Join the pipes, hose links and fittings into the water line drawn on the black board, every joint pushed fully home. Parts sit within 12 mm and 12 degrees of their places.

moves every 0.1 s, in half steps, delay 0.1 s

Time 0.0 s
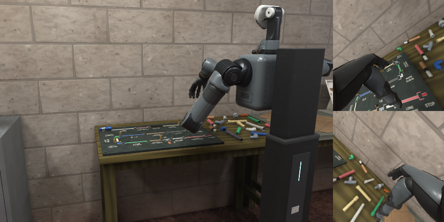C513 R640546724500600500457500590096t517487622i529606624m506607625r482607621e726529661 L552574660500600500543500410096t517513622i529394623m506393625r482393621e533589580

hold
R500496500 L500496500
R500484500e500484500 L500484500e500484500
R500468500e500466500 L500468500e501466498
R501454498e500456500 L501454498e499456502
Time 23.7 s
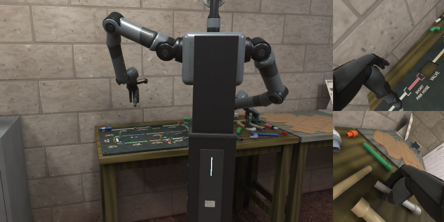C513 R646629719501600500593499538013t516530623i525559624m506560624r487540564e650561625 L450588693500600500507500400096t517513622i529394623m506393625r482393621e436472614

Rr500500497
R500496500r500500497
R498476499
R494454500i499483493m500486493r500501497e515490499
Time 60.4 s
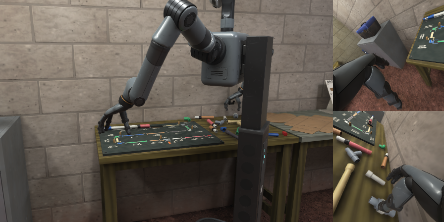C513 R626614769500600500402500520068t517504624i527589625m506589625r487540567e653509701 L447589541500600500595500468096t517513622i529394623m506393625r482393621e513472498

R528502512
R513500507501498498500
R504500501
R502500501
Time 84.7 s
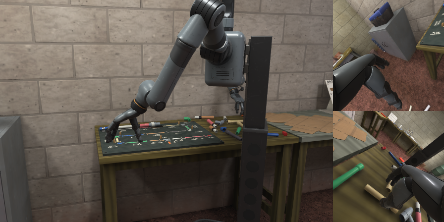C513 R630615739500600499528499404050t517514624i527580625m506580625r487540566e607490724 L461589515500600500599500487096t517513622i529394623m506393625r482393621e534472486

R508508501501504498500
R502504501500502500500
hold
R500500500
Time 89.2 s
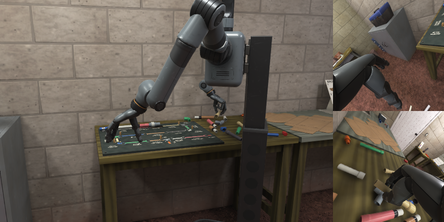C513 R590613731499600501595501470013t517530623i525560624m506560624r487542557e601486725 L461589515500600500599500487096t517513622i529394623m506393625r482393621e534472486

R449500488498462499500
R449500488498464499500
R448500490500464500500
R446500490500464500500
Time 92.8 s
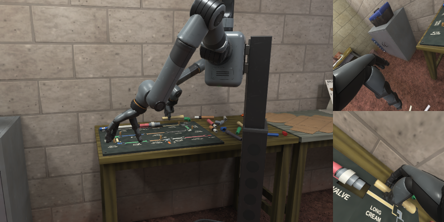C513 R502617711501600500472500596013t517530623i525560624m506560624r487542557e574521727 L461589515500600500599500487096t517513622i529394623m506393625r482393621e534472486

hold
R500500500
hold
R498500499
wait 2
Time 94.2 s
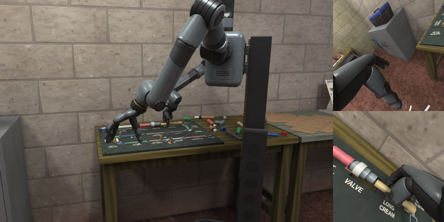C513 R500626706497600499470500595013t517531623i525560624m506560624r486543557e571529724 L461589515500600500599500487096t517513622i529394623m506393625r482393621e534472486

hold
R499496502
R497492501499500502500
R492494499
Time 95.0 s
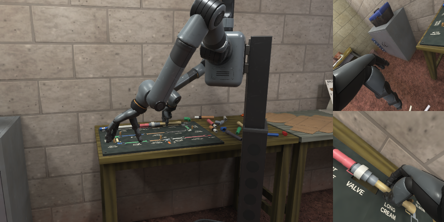C513 R498625706497600499470500595013t517531623i525560625m506560625r486543557e570529724 L461588515500600500599500487096t517513622i529394623m506393625r482393621e534472486

R496500499500498500500
hold
hold
R491498497
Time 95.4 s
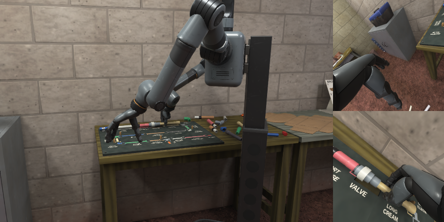C513 R496625706497600499469500595013t517531623i525560625m506560625r486543557e569529723 L461589515500600500599500487096t517513622i529394623m506393625r482393621e534472486

R481498493500502500500
R477498492500506500500
R477498492500508500500
R474496489499510502500
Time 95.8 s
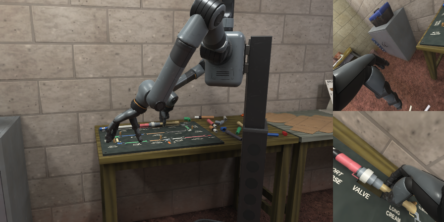C513 R494625705497600499471500596013t516531623i525560625m506560625r486543557e567531722 L461588516500600500599500487096t517513622i529394623m506393625r482393621e534472486

R470496487499508502500
R472496488499504502500
R475496487 L495504496
L498504495
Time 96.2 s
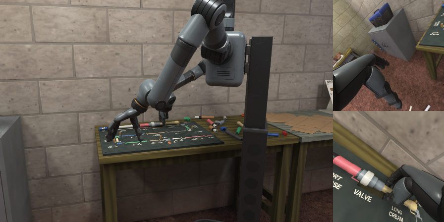C513 R493625705498600500478500598013t512531623i525560624m506561625r486543557e564533721 L461588516500600500599500487096t517513622i529394623m506393625r482393621e534472486

hold
hold
R497496497499488504500
R512496502499482504500
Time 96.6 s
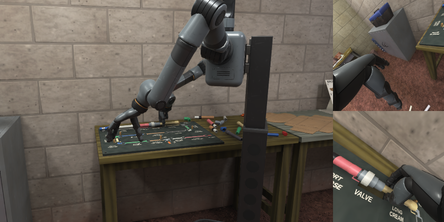C513 R493625704498600500478500598012t511531622i525560625m506561625r486543557e564533721 L462588516500600500599500487096t517513622i529394623m506393625r482393621e534472486

R514496503499488502500 L494502500
Rt505530488
R508498501 L501500503
R508498503 L501500503
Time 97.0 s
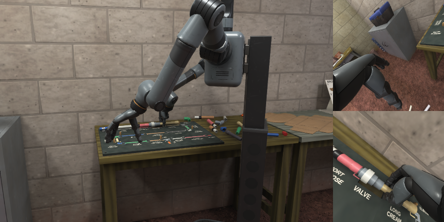C513 R493625705497600499469500595013t515531623i525561625m506560625r486543557e567530723 L461589515500600500599500487096t517513622i529394623m506393625r482393621e535472486

L501500503
R508498503
hold
R508498503t502523492i499487495m500488494
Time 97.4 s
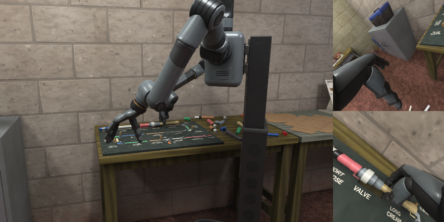C513 R494625705496600499469500595013t514531623i525561625m506560625r486543557e567530723 L461589516500600500599500487096t517513622i529394623m506393625r482393621e534473486

R504498501t501508498i500496499m500496498
R500500500t500499500i500501500m500501500 L503498499
R500500500t500499500i500501500m500501500
R500500500t500499500i500501500m500501500 L503498497
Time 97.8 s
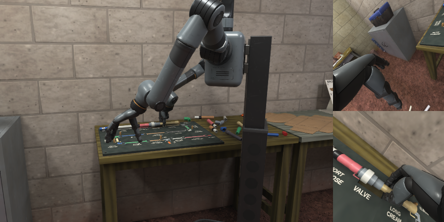C513 R493625705496600499470500595015t514530623i525562625m506562625r486543557e567530723 L461589516500600500599500487096t517513622i529394623m506393625r482393621e534473486

R498500499t500498500i500502500m500502500
R500494500t500495500i501506500m500507500r500499501 L501500498
R506468502t502490500i501510499m500511499r500499505
R508444503t502486500i501514499m500514499r500497506
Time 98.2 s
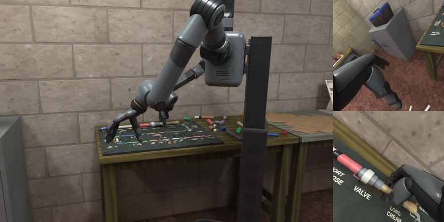C513 R494625705497600499470500595022t514527623i525565625m506565625r486543557e567530723 L461589516500600500599500487096t517513622i529394623m506393625r482393621e534472486

R506458500i501511499m500511499r500498507
R504484499i501507500r500499505
hold
Rr500500502
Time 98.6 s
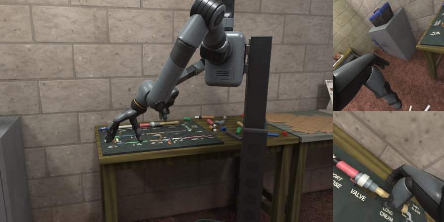C513 R495617705496600499470500595049t516514623i527579624m506579624r487540565e569525725 L461589515500600500599500487096t517513622i529394623m506393625r482393621e534472486

hold
hold
R500500500t501500501i500501501m500499500
Rt501494501i501507501m500490497
Rt500485501i501516501m500472480
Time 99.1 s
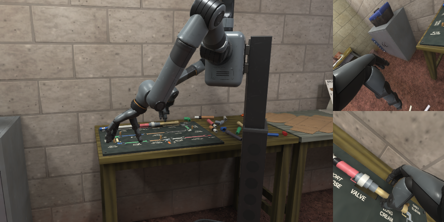C513 R495617705497600499470500595051t516513623i527581625m506580624r487540567e569525725 L461589515500600500599500487096t517513622i529394623m506393625r482393621e534472486

R502500501t500479499i502520499m500467461
R502500501t500481498i501517498m500479462
Rm500492476
Rm500499489
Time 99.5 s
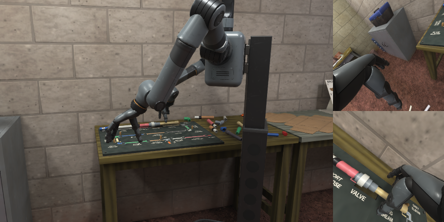C513 R495617705497600499470500595065t517493623i529602625m506546588r487540567e569525725 L461589515500600500599500487096t517513622i529394623m506393625r482393621e534472486

Rm500499494
Rt500499500
R507494498500502500500t500510502i499495501
R522484491500510500500i499489501
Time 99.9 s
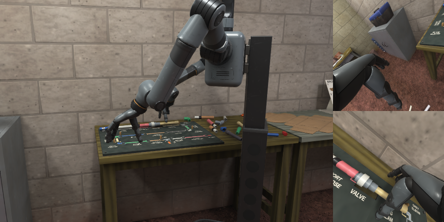C513 R495617705497600499470500595070t517488622i529604624m506544576r487540567e569525725 L461589515500600500599500487096t517513622i529394623m506393625r482393621e534472486

R543480481500520500500t500513501i499490500
R562488475501528498500i499493499
R572496470501534498500i499493499
R575500467500536500500t500505499i499491500
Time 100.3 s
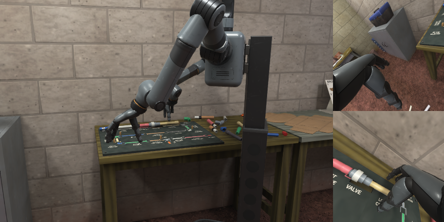C513 R504614701497600500483500599049t517502625i528591625m506544575r487540567e572524726 L461589515500600500599500487096t517513622i529394623m506393625r482393621e534472486

R576500465500536500500t500504500i500496500
R578500466501536498500t500504500i500496500
R577500468501536498500t500503500
R578500466501536498500e509508499
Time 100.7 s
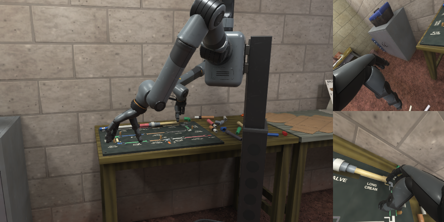C513 R521614694497600501511500599041t517506624i527584625m506544575r487540567e576527725 L461589515500600500599500487096t517513622i529394623m506393625r482393621e534472486

R578500466501536498500t500502500e497498501
R577500468501536498500t500502500e502500501
R577500468500536500500t500498500e504498501
R579500469498538499500t500503500i500494500m500500499r500500499e511502500
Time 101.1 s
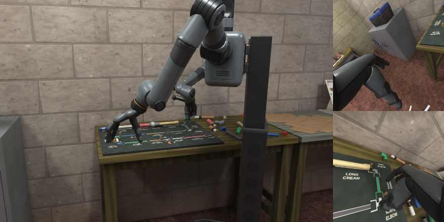C513 R538614687498600501537500593038t517509624i527582625m506544575r487540567e577528725 L461589515500600500599500487096t517513622i529394623m506393625r482393621e534472486

R577500468499538497500t500500499i500500499r500501500
R577500468501536498500t500502500i500498500
R579498469500536500500i500503500
R579500469498536499500
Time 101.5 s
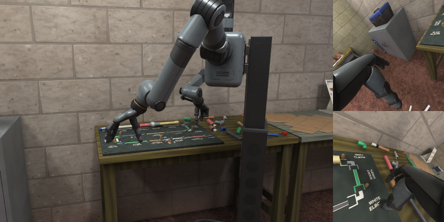C513 R555614680498600502562500578036t517510623i527580625m506544575r487541567e581530724 L461589515500600500599500487096t517513622i529394623m506393625r482393621e535472486

R577500468499536497500r500499500
R578500466501536498500
R577500468500536500500
R577498468498536499500
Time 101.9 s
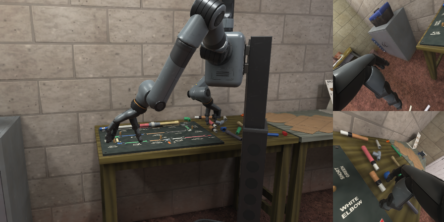C513 R573614673499600502581499558036t517510624i527582625m506544575r487540567e590531723 L461589515500600500599500487096t517513622i529394623m506393625r482393621e535472486

R579498469498536499500
R579500469498536499500
R579500469500536500500
R578500466500536500500
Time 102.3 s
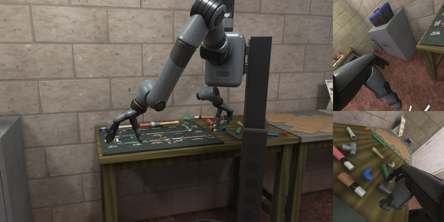C513 R591614666500600501594500533036t517510624i527582625m506544575r487540567e599528723 L461589515500600500599500487096t517513622i529394623m506393625r482393621e535472486

R578498466498536499500
R577498468498536499500
R579500469498536499500
R580500467498538499500e539466492
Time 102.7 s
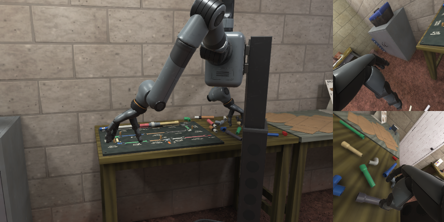C513 R608614659500600501600500506036t517510624i527582625m506544575r487540567e607522722 L461589515500600500599500487096t517513622i529394623m506393625r482393621e535472486

R577498468498536499500e539464492
R574498471500534500500 L500500500
R562504475500528500500
R542514483498520499500
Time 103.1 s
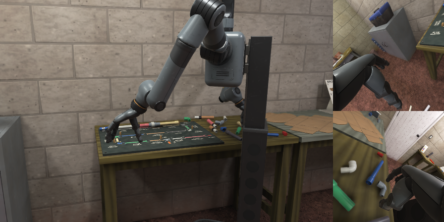C513 R625614652500600501598500478036t517510624i527582625m506544575r487540567e615515721 L461589515500600500599500487096t517513622i529394623m506393625r482393621e534472486

R522518491498512499500 L500500500
R512512496
R505506498500502500500
hold
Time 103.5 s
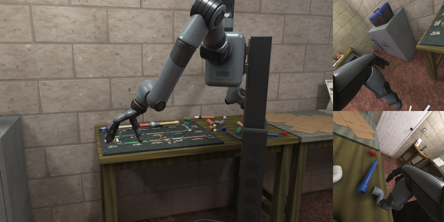C513 R632617649500600500595500468036t517510624i527582625m506544575r487540567e618515720 L461589515500600500599500487096t517513622i529394623m506393625r482393621e534472486

R500502500
hold
hold
hold
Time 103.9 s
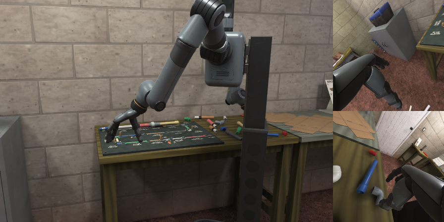C513 R632617649500600500595500468036t517510624i527582625m506544575r487540567e618515719 L461589515500600500599500487096t517513622i529394623m506393625r482393621e535472486

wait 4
R502504505485500501500t500504500i500495500
R506508513469502504500
R507510517464502506500t500504500
R506512519464502506500t500501500i500498500
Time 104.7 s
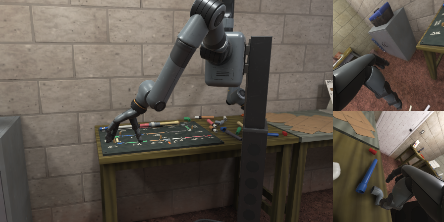C513 R632618650499599489595497468032t517513624i526578625m506544575r487540567e616511721 L461589515500600500599500487096t517513622i529394623m506393625r482393621e534472486

R504512518464502504500t500508499i499491499m500500498r500501498
R505512517466502505500t500500499i500499500m500500501r500501500
R504516512470500506500t499500500i500503500m500500501r500500501
R504520512475500506500t500498500
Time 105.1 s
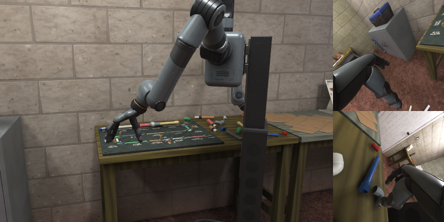C513 R633621653495593464594492468024t517518623i526572624m506544574r487541566e613505723 L461589515500600500599500487096t517513622i529394623m506393625r482393621e534472486

R503522510477502505500i500502500
R503520510479502505500
R502512505486500504500
hold
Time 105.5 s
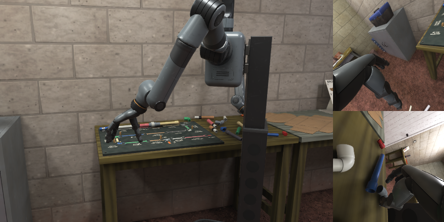C513 R634625655492585448594490469028t517516623i526577625m506544575r487540567e615507722 L461589515500600500599500487096t517513622i529394623m506393625r482393621e534472486

R498500499
hold
hold
hold
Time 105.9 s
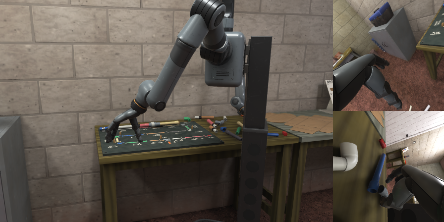C513 R634625655492584446595490469028t517516623i526577625m506544575r487540567e615508722 L461589515500600500599500487096t517513622i529394623m506393625r482393621e534472486

R500508500t500505500i500496500
R500518500
R501516498i500496500
R500508500t500504500i500496500
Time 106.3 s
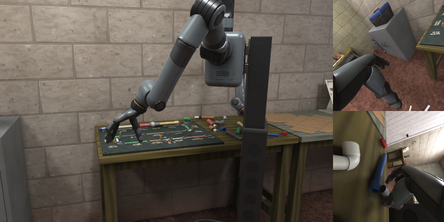C513 R634627655492584446595490469023t517519623i526574625m506544575r487540567e615510722 L461589515500600500599500487096t517513622i529394623m506393625r482393621e534472486

Ri500496500
Rt500503500i500496500
Rt500503500i500496500
Rt500503500i500496500
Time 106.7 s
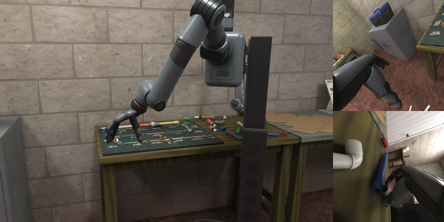C513 R633629655492584446595490469017t517523623i526569625m506544575r487540567e615511721 L461589515500600500599500487096t517513622i529394623m506393625r482393621e534472486

Rt500504500i500496500
Rt500504500i500496500
Rt500504500i500496500
Rt500501499i500498499r500500499
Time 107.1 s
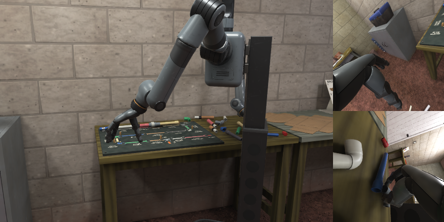C513 R634628655492584446595490469012t517526623i525565625m506544575r487540567e615511721 L461589515500600500599500487096t517513622i529394623m506393625r482393621e534472486

Rt501504499i500495498m500500497r500500497
hold
Rt501505499m500500497r500500497
Rm500500497r500500497
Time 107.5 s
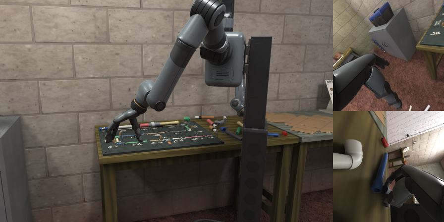C513 R634628655492584446595490469011t517527623i525564624m506544573r487540565e615511721 L461589515500600500599500487096t517513622i529394623m506393625r482393621e534472486

R500496500m500500497r500500497
R494474500503500499500m500500497
R483448500506496500500m500500497r500501498
R457438502513490498500
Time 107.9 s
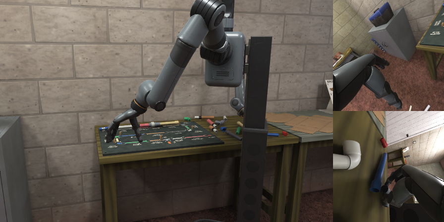C513 R633626655492584447595490469010t517527623i525564624m506544569r487540561e615508722 L461589515500600500599500487096t517513622i529394623m506393625r482393621e534472486

R428442500520486497500
R412460503527482495500
R406478503531480496500
R403492504532480499500
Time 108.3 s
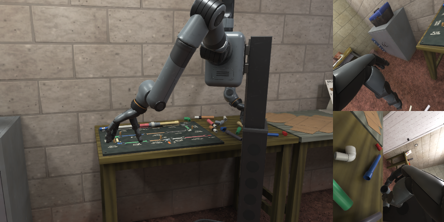C513 R620614655498591460597492477010t517527623i525564624m506544567r487541560e608501725 L461589515500600500599500487096t517513622i529394623m506393625r482393621e534472486

R405500505534480501500
R406502503533480503500
R404500502531480502500
R404500500531480502500
